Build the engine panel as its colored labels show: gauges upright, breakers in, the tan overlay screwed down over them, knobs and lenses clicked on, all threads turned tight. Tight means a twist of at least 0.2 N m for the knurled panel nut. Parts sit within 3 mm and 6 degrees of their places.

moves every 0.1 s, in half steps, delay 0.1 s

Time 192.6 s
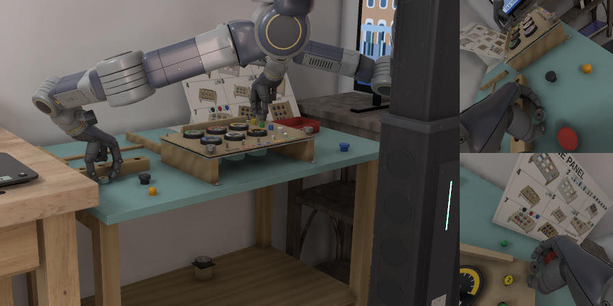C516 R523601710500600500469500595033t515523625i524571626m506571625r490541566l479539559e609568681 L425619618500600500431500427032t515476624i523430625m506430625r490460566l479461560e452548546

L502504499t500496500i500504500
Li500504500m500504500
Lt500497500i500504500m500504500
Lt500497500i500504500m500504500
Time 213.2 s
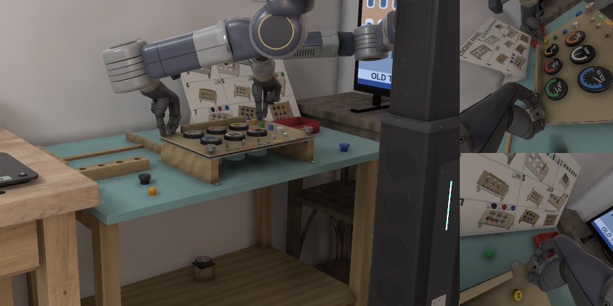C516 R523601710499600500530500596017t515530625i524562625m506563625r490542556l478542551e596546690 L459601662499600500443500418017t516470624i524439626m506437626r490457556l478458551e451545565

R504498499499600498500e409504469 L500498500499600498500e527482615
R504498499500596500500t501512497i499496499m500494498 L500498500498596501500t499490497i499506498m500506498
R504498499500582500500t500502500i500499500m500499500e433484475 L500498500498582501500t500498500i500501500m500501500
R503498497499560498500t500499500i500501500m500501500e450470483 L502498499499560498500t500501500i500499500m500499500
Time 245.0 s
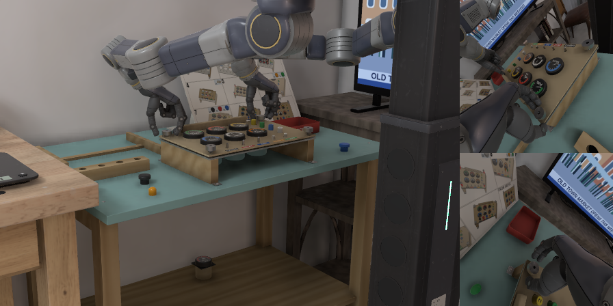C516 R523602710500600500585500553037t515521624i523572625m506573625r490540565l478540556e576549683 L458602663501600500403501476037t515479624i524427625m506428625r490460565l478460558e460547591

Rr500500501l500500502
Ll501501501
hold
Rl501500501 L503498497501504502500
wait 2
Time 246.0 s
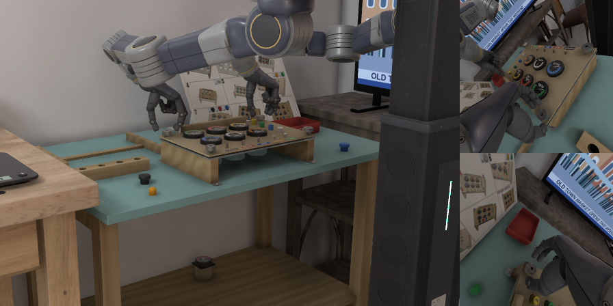C516 R523598711500600500585500553041t515519625i523575625m506575625r490540566l479539559e576547683 L459598663500600500402500478040t515481624i524425625m506425625r490460566l479461560e460546591

R501462498e498454509 L503462497
R502470499e495464505 L503470497
R502482499 L501484498
hold
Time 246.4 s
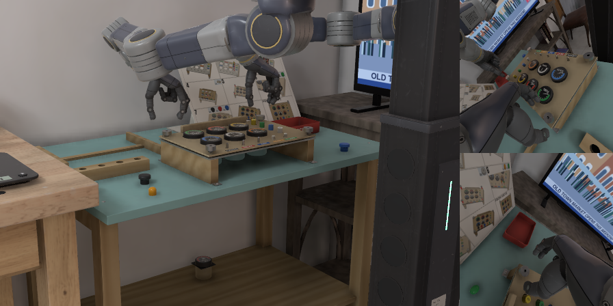C516 R523591710500600500585500553056t515512625i523582625m507582625r490540566l479539559e577537686 L459591663500600500402500478055t515488624i524419625m506418625r490460566l479461560e459543590

hold
hold
B497500500
B486500500
B472500500
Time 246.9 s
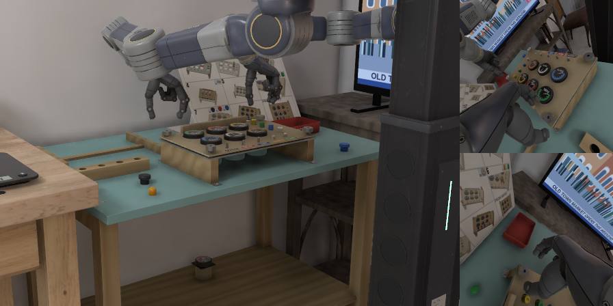C516 R523590710500600500585500553056t515512625i523582625m507582625r490540566l479539559e577536686 L459590663500600500402500478055t515489624i524418625m506418625r490460566l479461560e459542590

B459500501
B449500501
B443500501
B442500500
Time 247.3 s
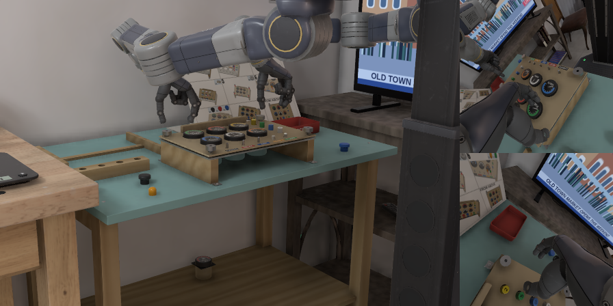C516 R533590697500600500584500554056t515512625i523582625m507582625r490540566l479539559e587536672 L469590649500600500402500478056t515489624i524418625m506418625r490460566l479461560e468543575

B444500500
B450500501
B460499501
B472499500
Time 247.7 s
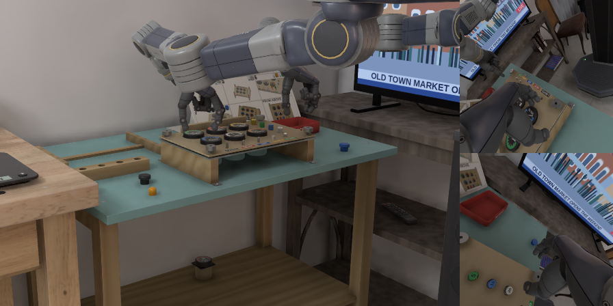C516 R548590676500600500584500554056t515512625i523582625m507582625r490540566l479539559e601536652 L484590629500600500403500478056t515489624i524418625m506418625r490460566l479461560e484542556

B486500500
hold
hold
L500500500
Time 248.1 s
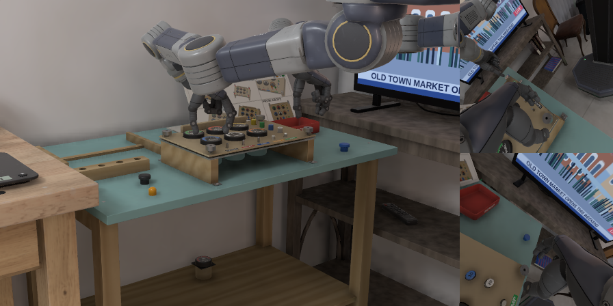C516 R553590670500600500584500554056t515512625i523582625m506582625r490540566l479539559e606536646 L489590622500600500403500478056t515489624i524418625m506418625r490460566l479461560e489542550

hold
hold
hold
hold
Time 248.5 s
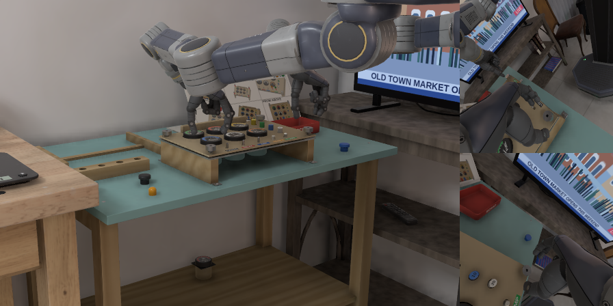C516 R552590671500600500584500554056t515512625i523582625m506582625r490540566l479539559e606536646 L488590623500600500403500478056t515489624i524418625m506418625r490460566l479461560e488542550

hold
hold
Rt500502500i500499500m500499500 Lt500497500i500501500m500501500
Rt500506500i500491500m500491500 Lt500493500i500509500m500509500
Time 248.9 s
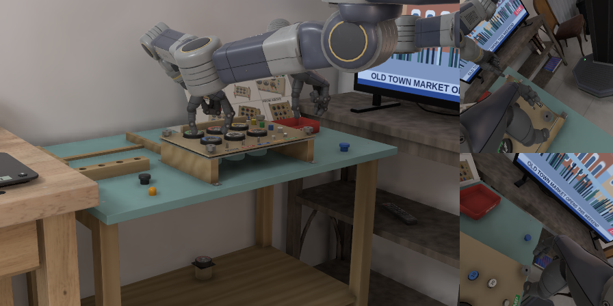C516 R552590671500600500584500554056t515512625i523582625m506582625r490540566l479539559e606536646 L488590623500600500403500478056t515489624i524418625m506418625r490460566l479461560e488542550

Rt500506500i500489500m500489500 Li500511500m500511500
Rt500505500i500495500m500494500 Li500505500m500505500
Rt500504500i500496500m500496500 Lt500496500i500504500m500504500
Rt500504500
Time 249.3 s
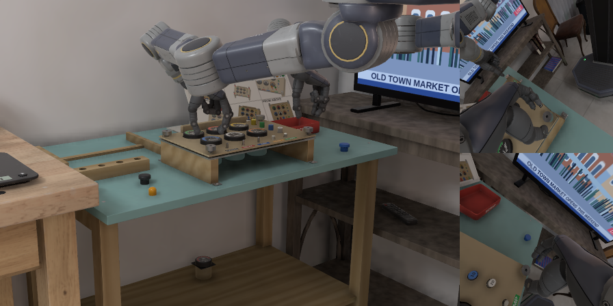C516 R552590670500600500584500554041t515517625i523573625m506573625r490540566l479539559e606536646 L488590623500600500403500478040t515482624i524428625m506427625r490460566l479461560e488542550

Rt500504500 Lt500496500
Rm500498500 Li499502500l500500499
Rt500510498i500495499m500495499r500500498l500500498 Lt500491498i499504499m500504499r500500498l500499498
R504508499500494500500t500504499i500499500m500499500r500500499l500499500 L503508497500494500500t500498500i500501500m500501500r499500500l500499500
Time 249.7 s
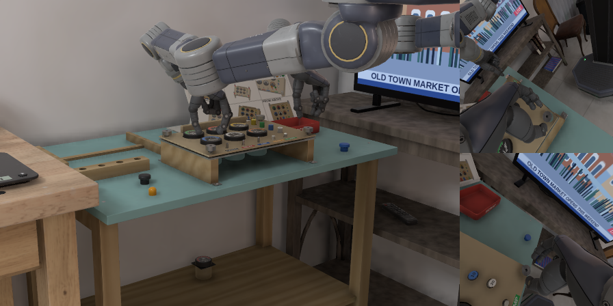C516 R552590670500600500584500554035t515521625i523571625m506571625r490540566l479539559e606536646 L488590623500600500403500478034t516478624i524430626m506429625r490460566l479461560e488542550

R506522498500488500500t500499500i500501500m500501500r500500501e507494504 L505522496500488500500t499501500i500498500m500499500l500500501
R506530498500486500500r500500501l500500501e507496504 L505530496500486500500r500500501
R504530499500488500500e504506501 L505532496501488502500
R503530497500492500500e504510499 L505530496501492502500
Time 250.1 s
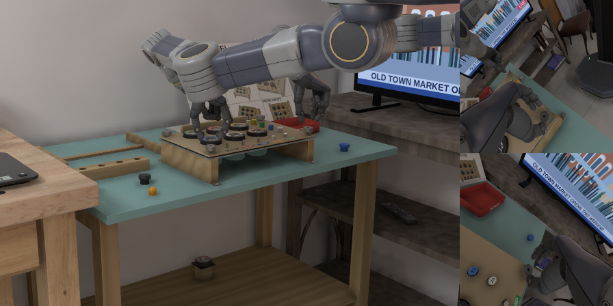C516 R553594671500600500580500560032t515524624i524570625m506570625r490540566l479539559e608536647 L489594623500600500404500471032t515477624i524430625m506429625r490460566l479461560e488546547

R503528497t500500501e497514497 L503528497t500499500i500501500
R501520498500482500500t500501500i500499500e509510502 L502518499500482500500m500501500
R502506499500454500500t500501500e535496513 L502506499500454500500
R502498499501428502500 L501498498500426500500
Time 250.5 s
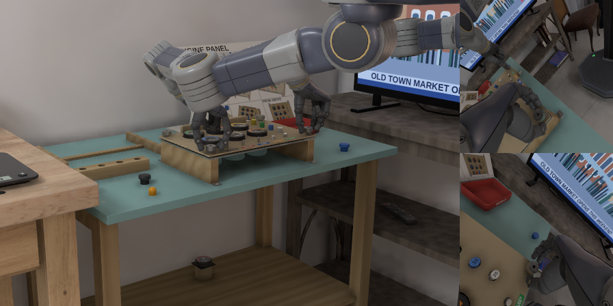C516 R553600670500600500577500564033t515523625i524571625m506570625r490540566l479539559e609538647 L489600622500600500406500465033t515477624i523430625m506429625r490460566l479461560e488550544

R501496498501408502500e575480525 L503498497500408500500
R503498497500404500500 L503498497502404499500
R504498499500410500500e579478516 L504498499502408499500
R502500499500414500500 L504498501500412500500
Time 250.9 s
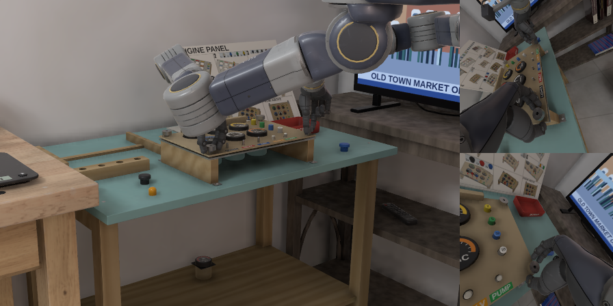C516 R553600670500600500519500598032t515524624i524570625m506571625r490540566l479539559e625535652 L489601622500600500449500414032t515476624i523430625m506430625r490460566l479461560e485557526

R502500501500416500500e580486505 L502498501500414500500
R502500499498416501500e575484500 L502498499500414500500e506516492
R502498499498418501500 L502498499500416500500
R502498499499420502500e553472496 L502498499500418500500
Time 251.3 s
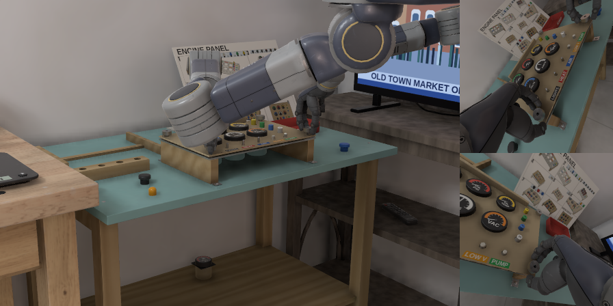C516 R553601670501600500455500589032t515524624i524570625m506571625r490540566l479539559e642530654 L489601622500600499513499401032t515476624i523430625m506430625r490460566l479461560e486560519

R500498500499422502500 L501498498500420500500
R501496502501432502500e522478496 L499500498501428502500e507510527
R500498500501440502500 L500500500501438502500
R500498500500442500500 L500500500498440501500
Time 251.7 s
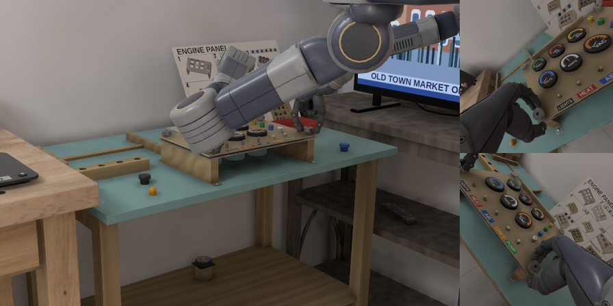C516 R553601670500600499416501555032t515524624i524570625m506571625r490540566l479539559e651525653 L489600622500600500561500421032t515476624i523430625m506430625r490460566l479461560e489563526

R500498500500440500500 L499500498498440499500
R500498500501438502500e502580493 L499498498500438500500
R499498498501434502500e491598488 L501498498500436500500
R501498498502428499500e460590490 L502498499500428500500
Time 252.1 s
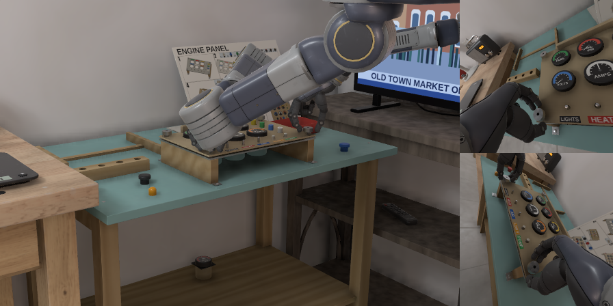C516 R553600671500600500400500507032t515524624i524570625m506571625r490540566l479539559e653535652 L489601622500600500593500462032t515476624i523430625m506430625r490460566l479461560e492564537

R501500498502412499500 L500500500498414501500
R501502496500404500500 L499500498498406501500e542486584
R499500496500410500500 L501500498500412500500e526460574
R501498498502418499500 L503500497500420500500e503420563
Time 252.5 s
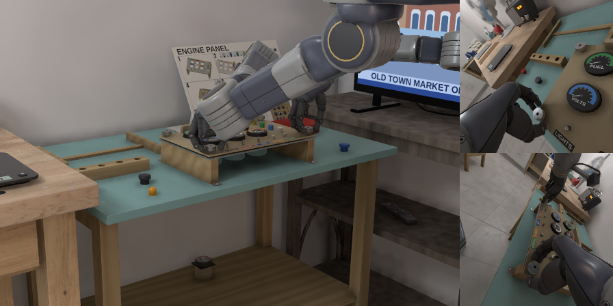C516 R553601671500600500411500454032t515524624i524570625m506571625r490540566l479539559e641547651 L489601623501600500599500516032t515476624i523430625m506430625r490460566l479461560e500563554

R501496498502426499500 L499498496501424502500e499406558
R501498498502430499500 L497494497501428502500e512424551
R501498498502450499500 L499494498502450499500e514454536
R501498498500478500500 L501496498502478499500
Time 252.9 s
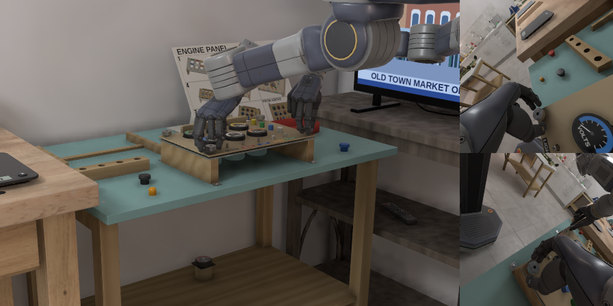C516 R553601671500600500459500409032t515524624i524570625m506571625r490540566l479539559e620542650 L489601623499600500567501574032t515476624i523430625m506430625r490460566l479461560e501546566

R503498497
hold
hold
L499500498
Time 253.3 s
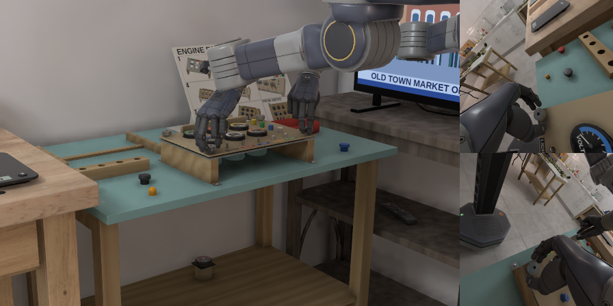C516 R553601670500600500469499405032t515524624i524570625m506571625r490540566l479539559e616541649 L489600623500600500559500581032t515476624i523430625m506430625r490460566l479461560e502544568

hold
R501498496
hold
hold
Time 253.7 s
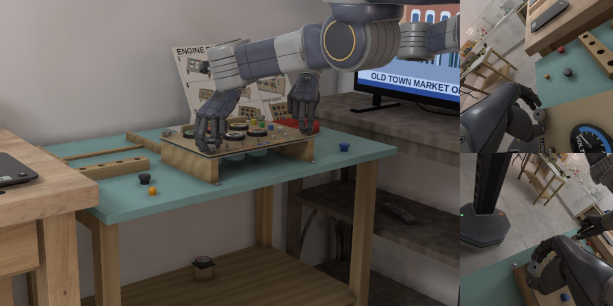C516 R553601670500600500468500405032t515524624i524570625m506571625r490540566l479539559e616541649 L489600623500600500559500581032t515476624i523430625m506430625r490460566l479461560e502544568

Rt500505500i500496500m500496500 Lt500496500i500505500m500504500
hold
Rt500505500i500496500m500496500 Lt500496500i500505500m500504500
Rt500502500i500496500m500496500 Lt500496500i500505500m500504500
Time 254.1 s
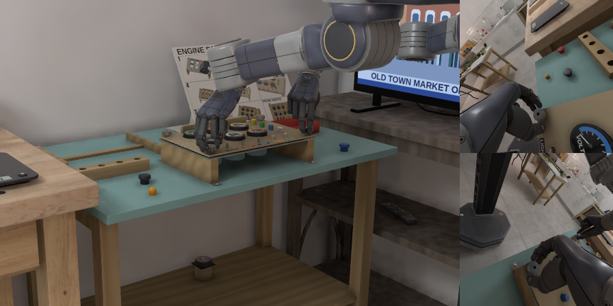C516 R553601670500600500468500405025t515527625i524567625m506567625r490540566l479539559e616541649 L489600623500600500559500580024t515473624i523434625m506433625r490460566l479461560e502544568

Rt500499499i500496500m500496500 Li500505500m500504500
Rt500499499i500496500m500496500 Lt500496500i500500499m500504500
Rt500499500i500501500m500496500 Lt500501500i500502499m500499500
Ri500501500m500495500 Lt501493498i499505499m500502499r500500499l500500499
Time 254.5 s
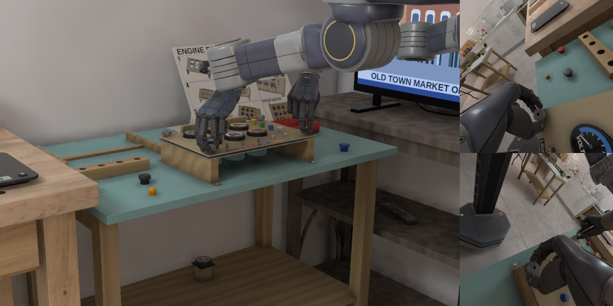C516 R553601670500600500468500405022t515526624i524563625m506563625r490540566l479539559e616541649 L489600623500600500559500581020t515471625i524436625m506436625r490460566l479461560e502544567

Rt500501500i500499500m500499500 Lt501488497i499509499m500505498r500500497l501500497
Rt500507498i500495499m500498498r500500499l500500499 Lt501487497i499508498m500506498
R503500497t501508498m500497498r500500497l501500497 Lt501487497i499509498m500506498r500500497l501499497
Rt501508498i499496499 Lt501487496r500500497l501500497
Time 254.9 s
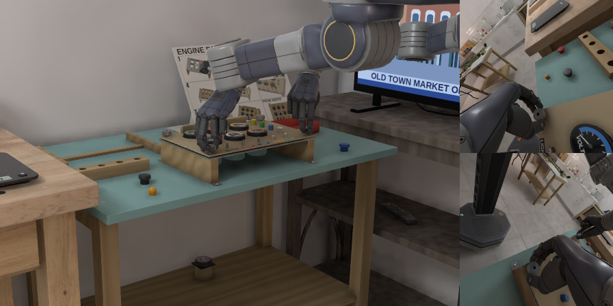C516 R553601670500600500468500405020t515528624i524562625m507562625r490540566l478539559e616541649 L489600623500600500559500580018t515470624i524437626m506437625r490460564l479461557e502544568

R501498498500506500500t501509498i499495498m499495498r500500497 L501500498500506500500r500500497
R501498498500532500500t501511497i499494498r500500497l501500498 L501500498500532500500r500500497l500500498
R503498497502560499500l501500498 L501500498500560500500
R503498497502582499500t502512497i499493498m500494498r500500497l500500498 L501500498500582500500t501488497i498508497r500499497l500500498e458494453
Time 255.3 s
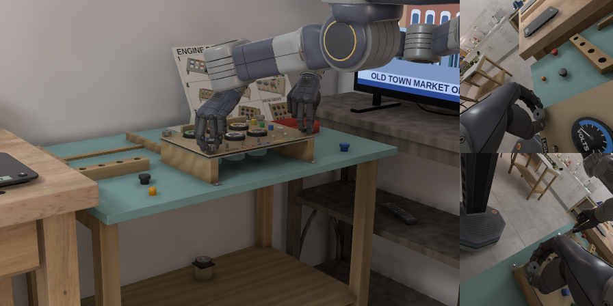C516 R553601670500600500458500409018t515528624i524562625m506561624r490540562l479539556e620542650 L489600623500600500568500574017t515470624i524438626m506437625r490460560l479461555e500544566

R501498498500596500500t503514497m500493498r500500497l500500498 L501500498500594500500
R501498498498600501500t503515496i498492498m500492497l500500498 L501498498500598500500t501487496r500499498l500499498e450482433
R503498497501596502500t504516496i498491498r500501497l500501498 L501498498500596500500r499499498
R503498495501588502500i498491497e567492494 L501500498500586500500e462482430
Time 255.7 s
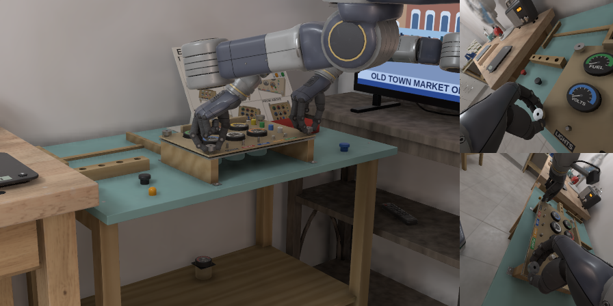C516 R553601670501600500410501456018t514529624i524562625m506561625r491540559l479539553e643548650 L489600623500600500599500514017t515470624i524438626m506437625r491459558l479460552e490542553

R501498496500578500500l500501499 L501498498500578500500t501488497r499499499l500499499
R501500496500574500500i499490497r499501499l500501499 L501498498500574500500t501486496m500506498r500498499
R503500495500572500500e513488501 L501500498499572498500t501488497m500505498l500499499e479488437
R503500495500570500500 L501498498499570498500
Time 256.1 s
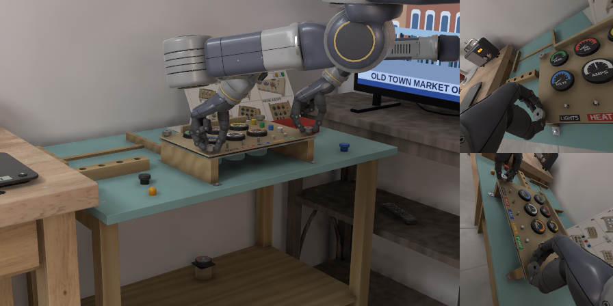C516 R553601670500600500403500523017t514530624i524562625m506562625r490541557l478541551e654545649 L489601623500600500585500447017t515470624i524438626m506437625r490457556l478459551e482539537

R501500496499572498500m500491496r500502499l500501499 L501498498502570499500t501486496i498509497m500506498e487486445
R501500496499576498500 L501500498502574499500t501484495i498510497m500507497e489474451
R501500496502578499500 L501500498500578500500t501486496i499509498m500506498e492468463
R501498496502574499500 L501500498500574500500t501483495i499510497m500507497
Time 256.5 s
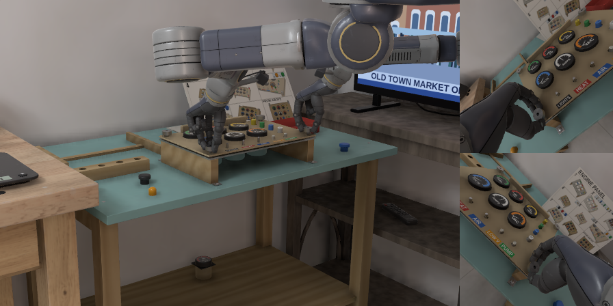C516 R553601671500600499425500566017t514530624i524562625m506562625r490543556l478542551e652544650 L489601622500600500551500414017t516470624i524438626m506437625r490457556l478458551e479534525

R501498496499568498500 L501500498500566500500i498511496m500508497
R501500496499564498500 L501500498500562500500t501482494
R501498496501564498500 L501500498500564500500
R501498496501566498500e429508497 L501498498500566500500t501484495i498509497m500507497
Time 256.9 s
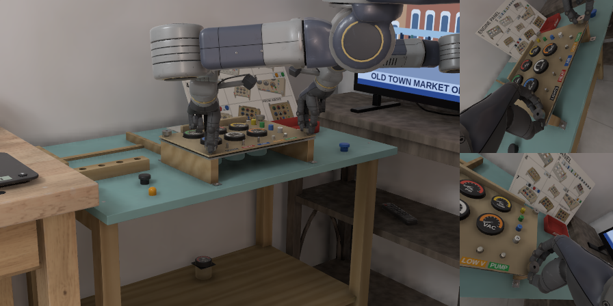C516 R553601671499600500475500597017t515530624i524562626m507562625r490543556l478542550e641548650 L489601622499600499495499400017t516469624i524438625m506438625r490457556l478458551e478533520

R501500496499568498500 L502498499502570499500t501486496m500506498e513564523
R501498496499574498500 L502498499502576499500t500488497i498508498m500505499e518566543
R501498496499586498500 L501498498500586500500t500487496m500505498
R499498496499596498500e404504475 L501500498498596501500
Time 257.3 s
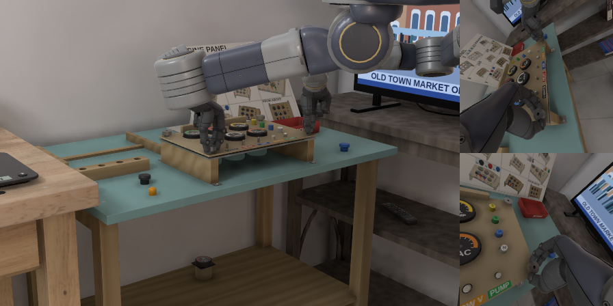C516 R553601670499600500529501596017t515530624i524562626m507561625r490543556l478542550e627550649 L489601622500600500443500418017t516470624i524437626m506437625r490457556l478458551e481545525

R501498496499600498500 L501500498500602500500t500488497
R501500496499596498500t502509498i498494498m500495499e414480474 L501498498500598500500t500493498i499505499m500503499
R501498496499584498500t501502500i500499500m500499500e429452484 L501500498501582502500t500499500i500501500m500501500
R501498496499562498500t500499500i500501500m500501500e447454488 L501498498501560502500t500501500i500499500m500499500
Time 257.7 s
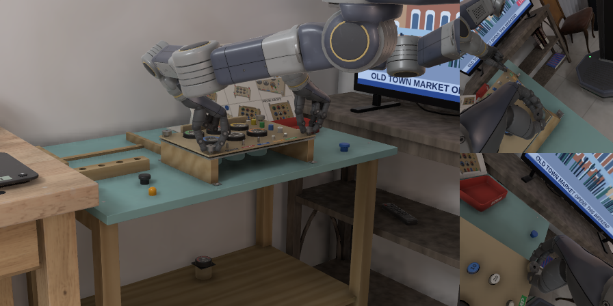C516 R553601670499600500581501559018t515529624i524562626m507561625r490543556l478542550e608550644 L489601623501600500405501470018t516470624i524438626m506437625r490457556l478458551e487543547

R501498496500530500500t500498500i500503500m500502500 L501498498501532502500t500502500i500497500m500497500
R501498498500498500500t500497500i500504500m500503500 L501500496499498502500t499503500i500496500m500496500
R501498498500464500500t500494500i500507500m500506500r500499501l500499501 L501500496498464501500t499505499i500492499m500493500r500501501l500501501
R501498498500436500500t500496500m500506500r500499502l501497503 L501500496500436500500t499504500i500494499m500495500r500501502e463518425
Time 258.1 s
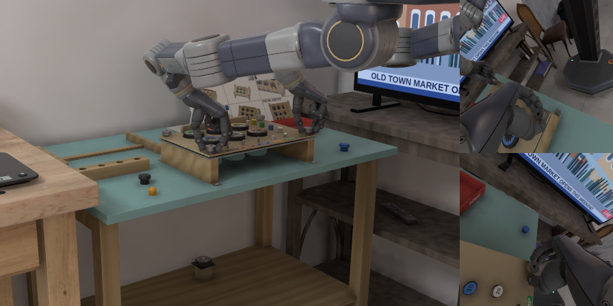C516 R553601670500600500593500536023t515527624i524565626m507564625r490543556l478542550e602544643 L489601623500600500400500495023t516473624i524434626m506435625r490457556l478458551e491541556

R504498499500414500500i499503500r500498506l500499504e560490529 L501498496501414502500i500497499r500502506l500501504
R504498499500404500500r500499504l501498504 L503498497500402500500r500501504l501502505
R504498499500402500500l501499505e578482528 L504498499502400499500r500501506l501501506
R502498499500406500500r500498503 L504498499502404501500r500501505e484502417
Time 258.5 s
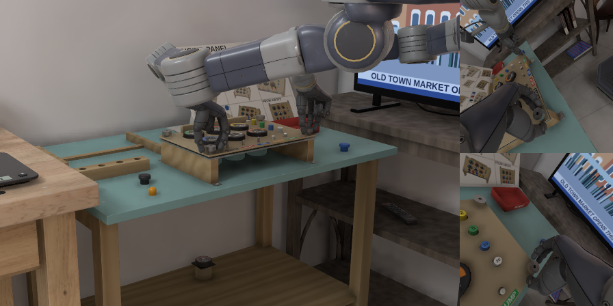C516 R553601670500600500556500583032t514523624i524570626m507570625r490541561l478540554e616543649 L489601622500600499421499439032t515477624i524429625m506430625r490459561l478460554e483545535

R502498499500416500500r500498503l500500503 L502496499502414499500r500502503l501500503
R501500498501424502500r500499503e572486511 L502498499502422499500r500500502l500500502e489470461
R501500498501428502500r500500502l500500502 L502500499500428500500r500500501e492470477
R502498499500430500500 L502498499500430500500
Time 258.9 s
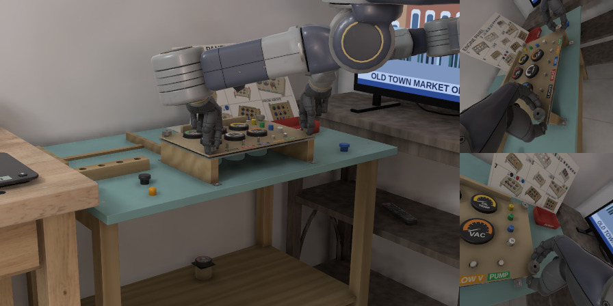C516 R553601670500600500493500600033t514523624i524570626m507570625r490539564l478539558e633538653 L489601622500600500476500403032t515477624i524429625m506430625r490460565l479461559e480543520

R502498499500432500500r500501501 L502498499500430500500
R502500499498430501500r500501501e557490497 L501500498500428500500
R502498499498426501500e549478497 L502500499500424500500
R502498499500424500500e537466498 L501498502502422499500
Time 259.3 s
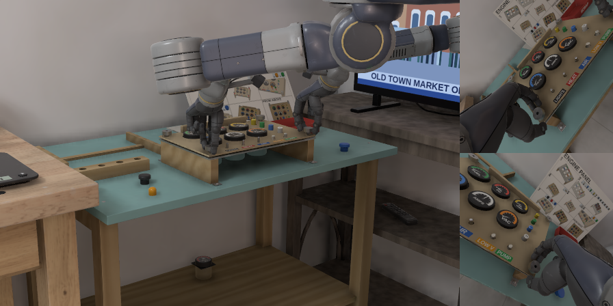C516 R553601670501600500436501577033t514523624i524570626m507570625r490540566l479539560e646536653 L489601622500600499536499407032t515477624i524429625m506430625r490460566l478461559e479538521

R502498499501428502500 L500496500502426499500
R500498500499434502500 L499498498500432500500
R500498500500438500500 L501500498498436501500
R500498500500436500500 L502500499500436500500
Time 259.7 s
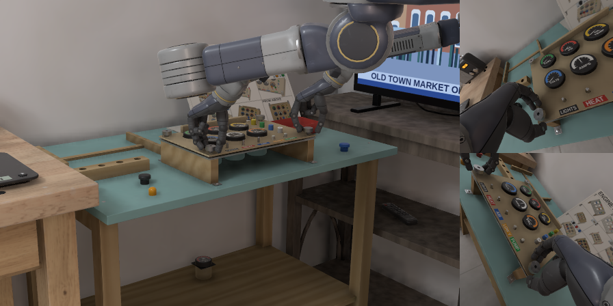C516 R553601670501600500408501540033t514523624i524570626m507570625r490540566l479539560e653531652 L489601622500600500575500434032t515477624i524429625m506430625r490460566l478461560e481542530

R499498498501434502500 L500498500500434500500e521510563
R499498496501432502500e476562494 L501498498498434501500
R501500498500424500500e457564493 L501500498498426501500
R503500497500412500500 L499500498500414500500
